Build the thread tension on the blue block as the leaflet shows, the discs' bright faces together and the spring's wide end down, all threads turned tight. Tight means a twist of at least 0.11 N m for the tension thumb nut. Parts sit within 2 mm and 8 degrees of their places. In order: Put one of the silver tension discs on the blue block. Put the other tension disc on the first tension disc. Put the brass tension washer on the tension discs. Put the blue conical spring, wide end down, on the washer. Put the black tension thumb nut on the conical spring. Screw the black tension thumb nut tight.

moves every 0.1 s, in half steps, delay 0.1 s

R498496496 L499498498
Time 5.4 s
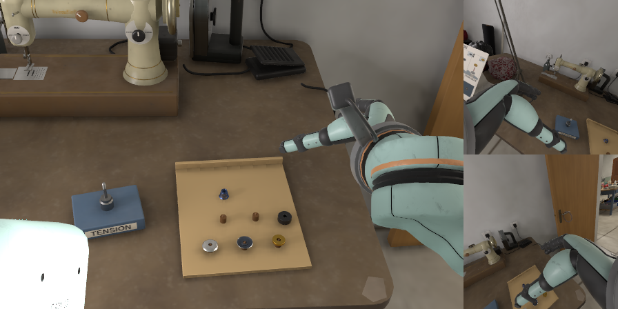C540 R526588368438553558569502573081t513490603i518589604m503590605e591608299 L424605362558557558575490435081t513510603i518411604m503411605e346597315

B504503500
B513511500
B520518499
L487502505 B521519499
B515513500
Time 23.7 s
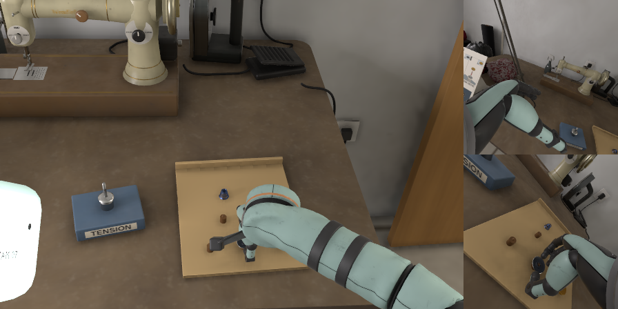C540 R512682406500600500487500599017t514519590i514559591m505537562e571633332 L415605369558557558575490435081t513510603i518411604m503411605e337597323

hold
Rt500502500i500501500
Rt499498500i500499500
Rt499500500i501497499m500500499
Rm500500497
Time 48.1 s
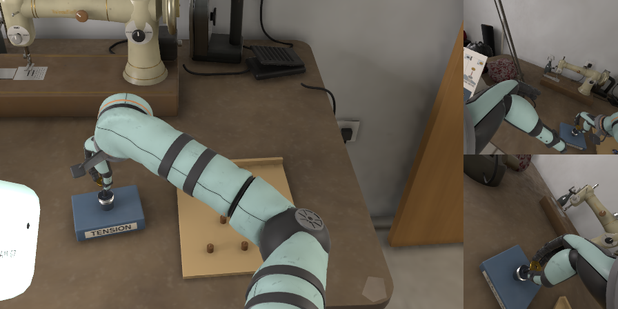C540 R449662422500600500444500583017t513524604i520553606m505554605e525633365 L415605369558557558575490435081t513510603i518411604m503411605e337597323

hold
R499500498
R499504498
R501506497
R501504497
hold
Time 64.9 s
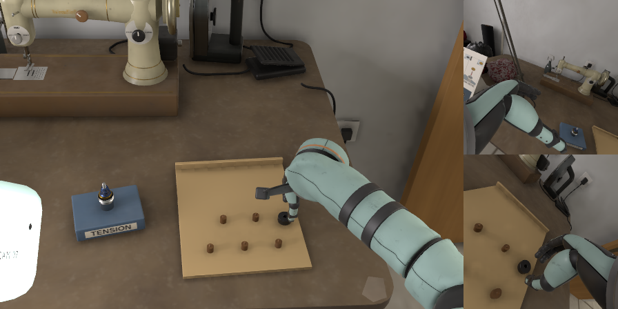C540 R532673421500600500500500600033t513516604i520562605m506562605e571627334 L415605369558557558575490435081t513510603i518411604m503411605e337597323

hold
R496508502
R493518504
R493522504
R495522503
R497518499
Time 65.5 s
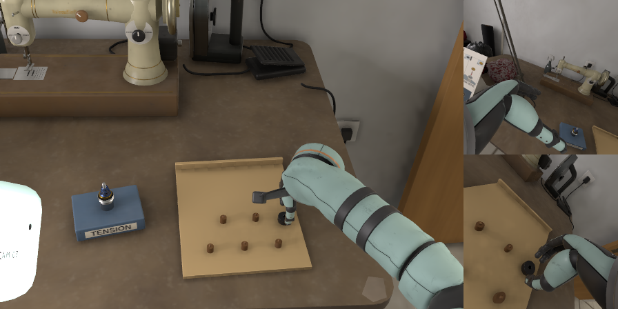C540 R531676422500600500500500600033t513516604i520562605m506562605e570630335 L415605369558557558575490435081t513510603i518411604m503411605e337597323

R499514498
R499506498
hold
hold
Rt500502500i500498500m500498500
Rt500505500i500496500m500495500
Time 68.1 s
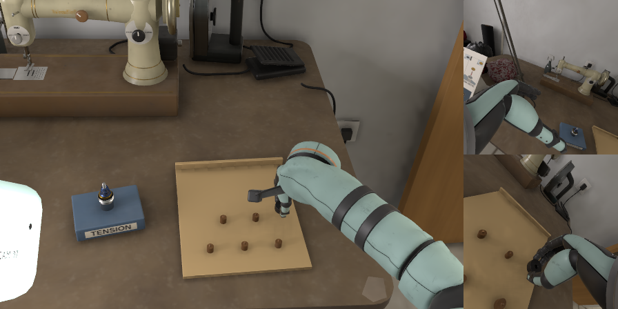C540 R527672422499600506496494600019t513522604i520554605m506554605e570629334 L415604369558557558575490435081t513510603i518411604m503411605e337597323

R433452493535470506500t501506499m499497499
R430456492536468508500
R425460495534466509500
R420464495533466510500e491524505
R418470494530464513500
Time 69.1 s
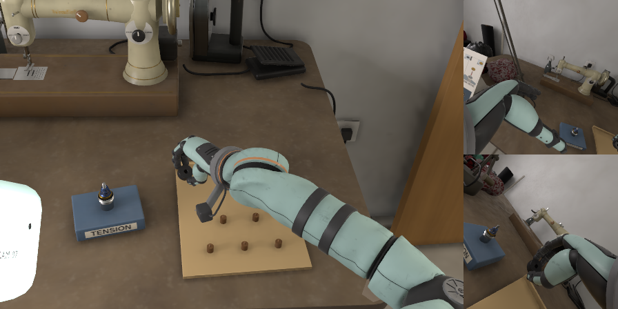C540 R483655422471589536443454568019t513523604i520555605m505554605e565632340 L415605369558557558575490435081t513510603i518411604m503411605e337597323

R417490502476466477500
R417490502477466474500
R416488500480466472500
R418490499482466471500
R428496498484470475500
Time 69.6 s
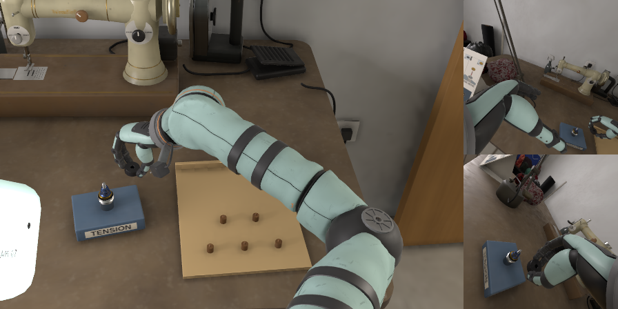C540 R460654422487599509415485551019t513523604i520555605m505554605e544625359 L415605369558557558575490435081t513510603i518411604m503411605e337597323

R444502498488476477500
R465514498493486488500t499506499m501497499
R483524498498496496500
R496518497
hold
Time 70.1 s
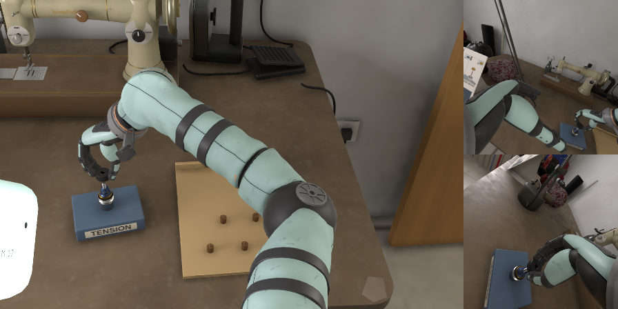C540 R450658422500600499408500538019t513523604i520555605m506554605e526623366 L415605369558557558575490435081t513510603i518411604m503411605e337597323

hold
hold
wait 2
R504498498
hold
hold
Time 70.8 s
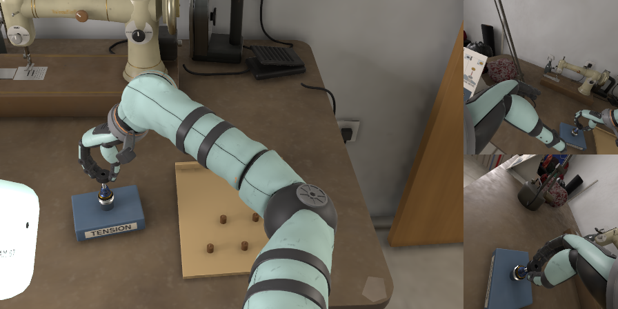C540 R450659422500600500408500538019t512523604i520555605m506554605e526623366 L415605369558557558575490435081t513510603i518411604m503411605e337597323

R501496497t501506498
hold
hold
R498500496
R498504496
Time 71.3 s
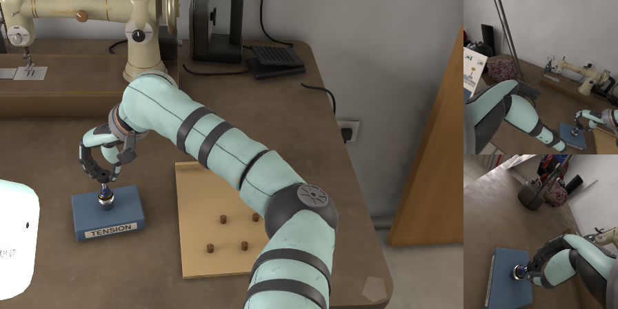C540 R450659422500600500408500538019t513523604i520555605m506554605e526623366 L415605369558557558575490435081t513510603i518411604m503411605e337597323

R500506496
R500504496
R501504497
R501504497
hold
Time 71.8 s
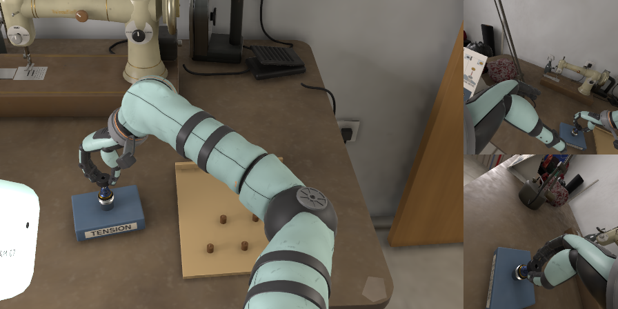C540 R450661422500600500408500538019t513523604i520555605m506554605e526624366 L415605369558557558575490435081t513510603i518411604m503411605e337597323

hold
R501502497
R501502497500504500500
R501502497500530500500
R501498497500558500500
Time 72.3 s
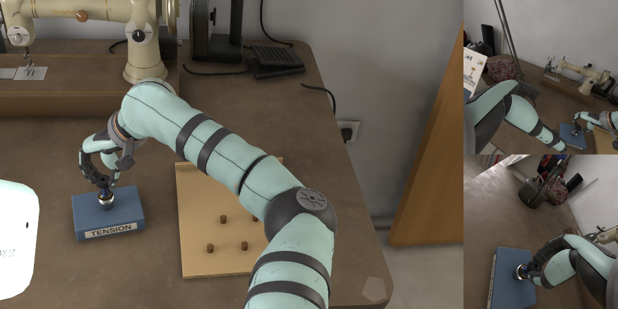C540 R449662422500600500408500539019t513523604i520555605m506554605e526625366 L415605369558557558575490435081t513510603i518411604m503411605e337597323

R501496497500570500500
R501496497500572500500t502506499m499496499
R501496497502572499500
R499496498502568499500
R499496498501542502500
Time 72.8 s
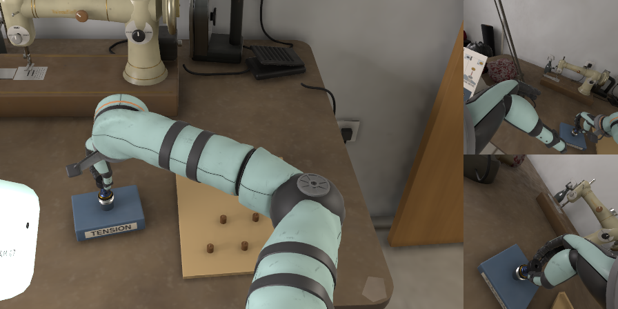C540 R450662422500600500455500589019t513523604i520555605m505553605e527619366 L415605369558557558575490435081t513510603i518411604m503411605e337597323

hold
hold
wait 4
R498498496
hold
R498498496499500498500
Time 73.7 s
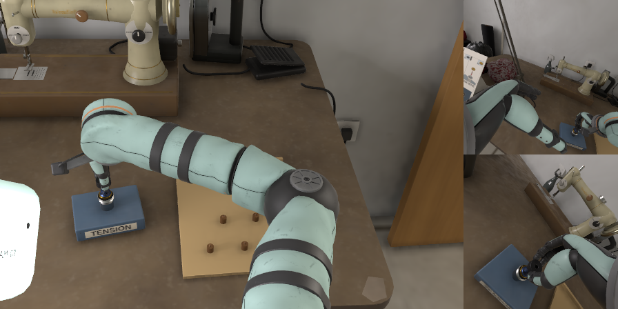C540 R449662422499600500466500594019t513523604i520554605m505553605e525618367 L415605369558557558575490435081t513510603i518411604m503411605e337597323

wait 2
Rt501503500i500499500m500498500
Rt501500500i500501500m500499500
Rt500499500m500501500
Rt500498500i500502500m500502500
Rt500498500i500502500m500503500
R501496497t500497500i500503500m500503500
Rt500498500i500503500
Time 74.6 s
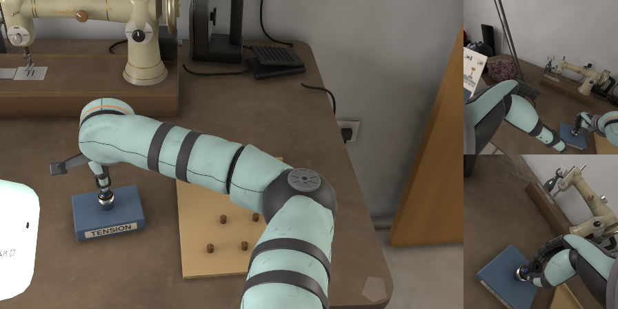C540 R449662422500600500466500594023t512520604i520557605m505556606e525617367 L415605369558557558575490435081t513510603i518411604m503411605e337597323

Ri500503500m500504500
hold
hold
R495496496
R484492491i500501500
R480492484t500499500
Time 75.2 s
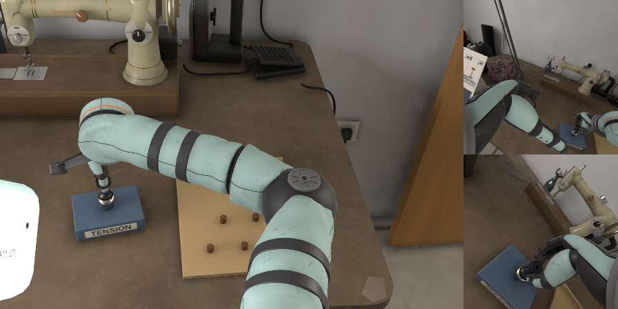C540 R449662422500600500466500594029t512519604i520560605m505560606e524617367 L415605369558557558575490435081t513510603i518411604m503411605e337597323

R484494475
R511496483
R551498507
R556498529
R526498540m500495498
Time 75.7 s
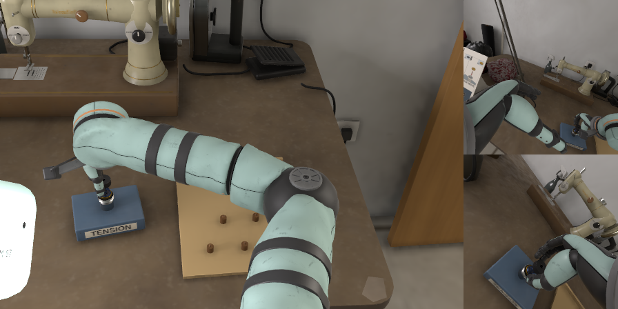C540 R450661419500600500466500594032t512518604i520562605m505565606e527617366 L414605369558557558575490435081t513510603i518411604m503411605e337597323

R487498527i499497500m500499499
R454498500i500499500
R453496471
R471496454t505504500
R510498467
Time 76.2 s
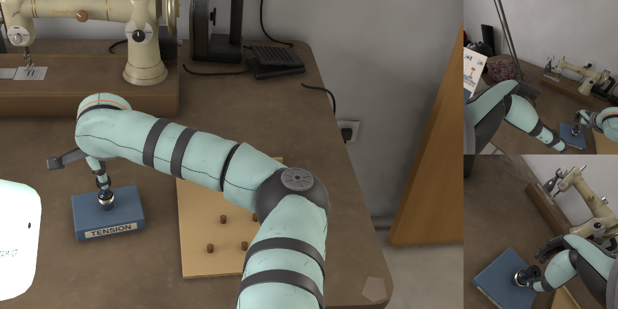C540 R447661422500600500466500594033t510515604i520560605m505561605e522618367 L415605369558557558575490435081t513510603i518411604m503411605e337597323

R554496498t501501500
R556496524m500499500
R525498539m500496499
R486498528i499497500
R454496500i499499500m500499500
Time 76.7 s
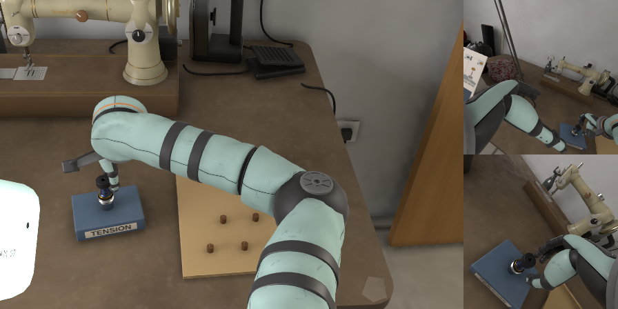C540 R453661423500600500466500594031t513518604i521562605m505562605e527618366 L415605369558557558575490435081t513510603i518411604m503411605e337597323

R453496471e470494507
R471496454t504504500
R510498467
R552496499
R556498524
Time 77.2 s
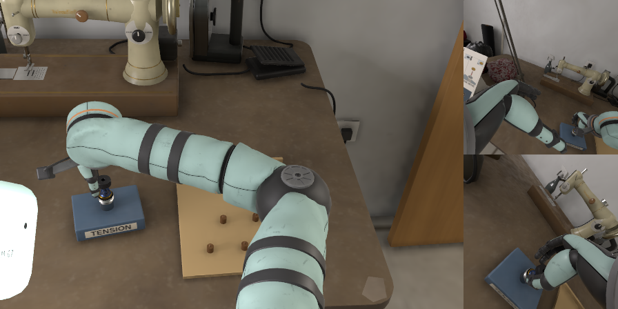C540 R447661419500600500466500594030t513518604i520560605m506561605e524617367 L414605369558557558575490435081t513510603i518411604m503411605e337597323

R525498539
R486496528i500498500
R454496500
R454496473
R473496453
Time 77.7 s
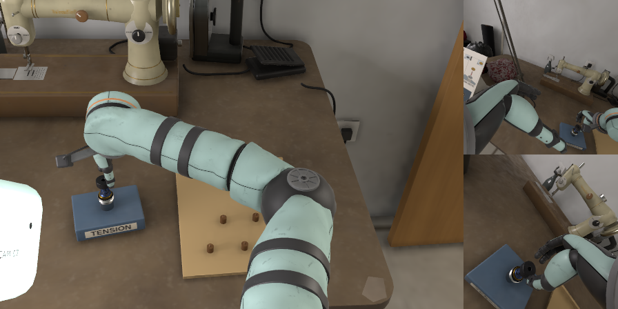C540 R451662425500600499466501594031t511517604i520561605m505560605e523617367 L415605369558557558575490435081t513510603i518411604m503411605e337597323

R509498466
R552498499
R556498524
R525498539
R486498528
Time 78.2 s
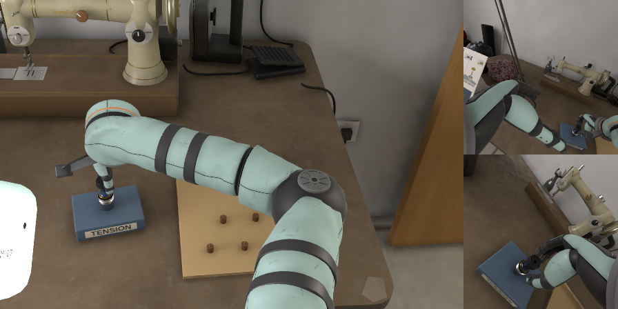C540 R453662421500600500466500594031t513518604i521563606m505561605e528617366 L415605369558557558575490435081t513510603i518411604m503411605e337597323

R454496500
R453496471
R472496452
R509496466
R552496499e543496491
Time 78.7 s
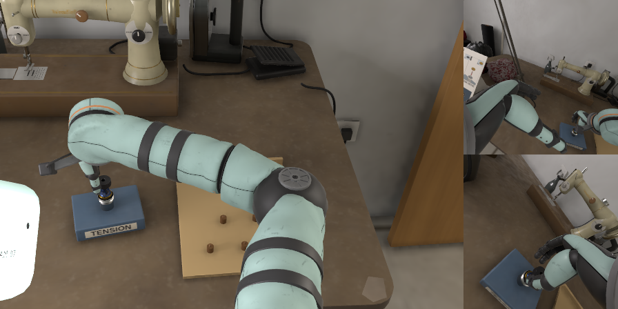C540 R445662420500600500466500594031t512517604i520561605m505560605e522618367 L415605369558557558575490435081t513510603i518411604m503411605e337597323

R557498526e532498492
R526498540
R487496527
R453498498
R454496473
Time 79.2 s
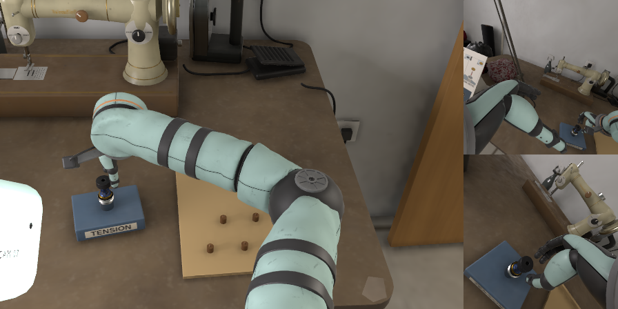C540 R452662425500600499466501594030t513518604i520561606m505560605e525617367 L415604369558557558575490435081t513510603i518411604m503411605e337597323

R471496454
R509496466
R552496499
R557498526m500499500
R526498540
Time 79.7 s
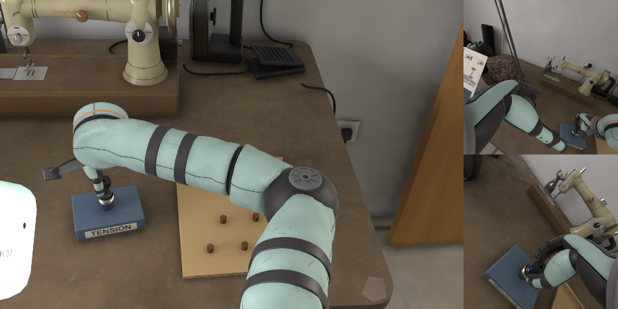C540 R450662419500600500466500594032t513518604i520561606m506564606e527617366 L414605369558557558575490435081t513510603i518411604m503411605e337597323

R486498528
R454498500
R454496473
R473496453
R509498466
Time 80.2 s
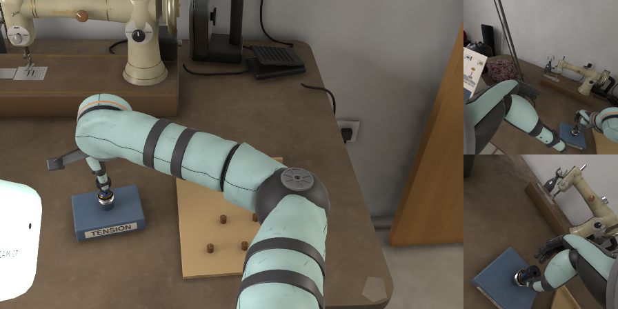C540 R447662423500600500466500594033t511515605i520561606m506560605e522618367 L415605369558557558575490435081t513510603i518411604m503411605e337597323

R552496499
R556496524
R525498539m499496499
R486498528
R454496500e457498509
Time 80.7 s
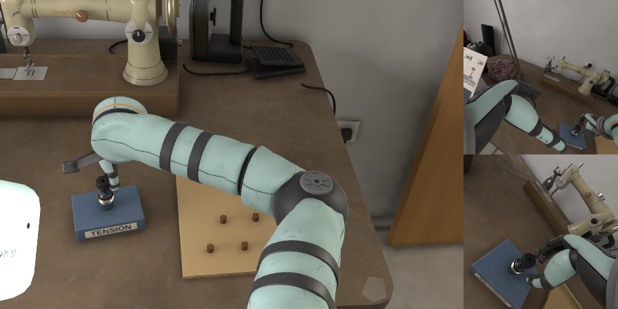C540 R453662424500600500466500594030t513518604i520561606m506561605e527618366 L415604369558557558575490435081t513510603i518411604m503411605e337597323

R454496473e470494507
R473496453
R509498466
R552496499
R556496524m500499500
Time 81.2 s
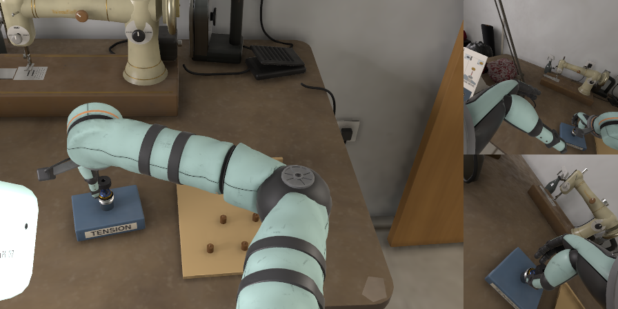C540 R447662419500600500466500594031t513518604i520561605m505561605e524617367 L414605369558557558575490435081t513510603i518411604m503411605e337597323

R525498539
R486498528
R454496500
R463496481
R498496479
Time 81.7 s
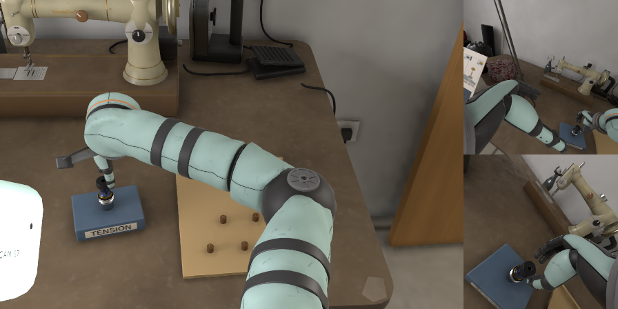C540 R449662425500600499466501594034t509514604i520561606m505561605e523618367 L415605369558557558575490435081t513510603i518411604m503411605e337597323

R517496486t503505500
Rt501502500
hold
Rt500499500
hold
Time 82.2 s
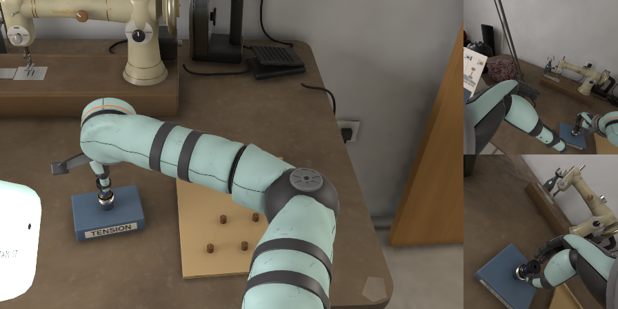C540 R450662422500600500466500594029t513519604i520561605m505561605e525617367 L415605369558557558575490435081t513510603i518411604m503411605e337597323

R494496494
R482498492
R478498485
R484496475
R509496484
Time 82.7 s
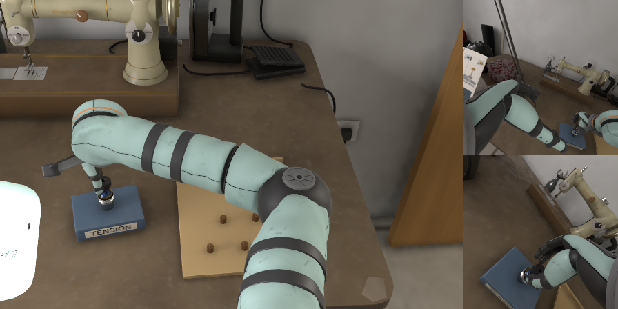C540 R446662420500600500466500594030t513518604i520561605m505561605e523617367 L415605369558557558575490435081t513510603i518411604m503411605e337597323

R549498507
R556498529
R526498540
R487498527
R455496497
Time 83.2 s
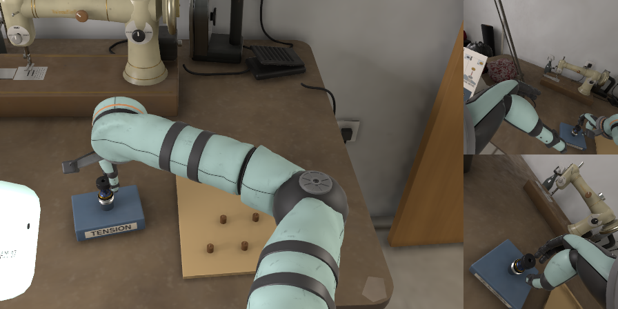C540 R453662424500600500466500594031t513518604i520561606m505561606e527618366 L415604369558557558575490435081t513510603i518411604m503411605e337597323

R453496471
R471496454t504504500
R510496467e518492495
R552496499
R556498524
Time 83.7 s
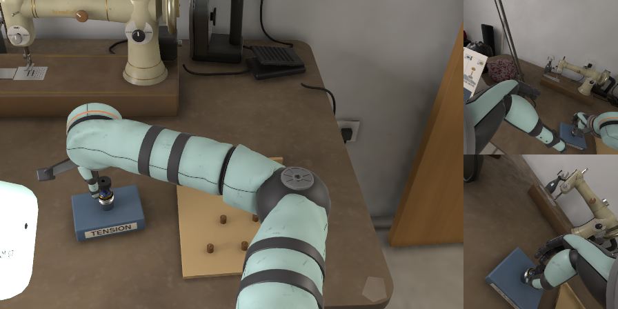C540 R447662419500600500466500594031t513518605i520561605m506561606e524617367 L414605369558557558575490435081t513510603i518411604m503411605e337597323

R525500539
R486498528
R454496500
R454494473
R471496454
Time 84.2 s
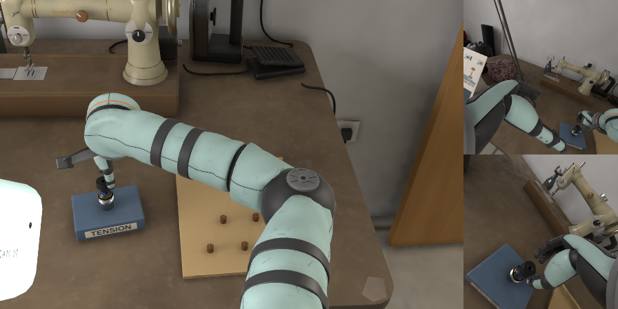C540 R449662425500600499466501594034t509514605i520561606m505561605e523617367 L415605369558557558575490435081t513510603i518411604m503411605e337597323

R509498466
R554498498
R557498526
R526498540
R486496528
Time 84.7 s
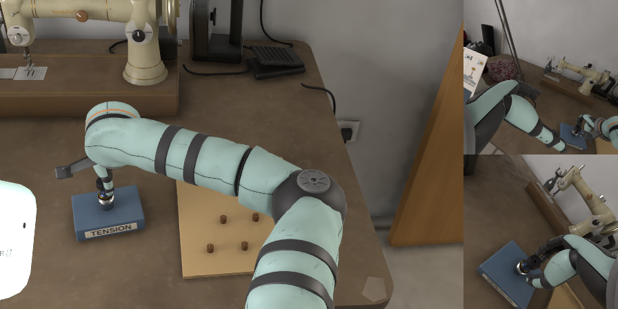C540 R453662421500600500466500594032t513518605i521563606m506562606e528617366 L415605369558557558575490435081t513510603i518411604m503411605e337597323

R453496498
R453496471
R471496454
R509496466
R554496498
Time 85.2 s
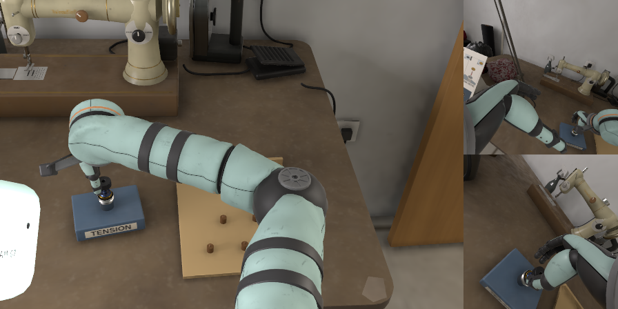C540 R445662420500600500466500594031t512517605i520561605m505561605e522618367 L415605369558557558575490435081t513510603i518411604m503411605e337597323

R555498527
R526498540e496500502
R487498527
R454496500
R463494481
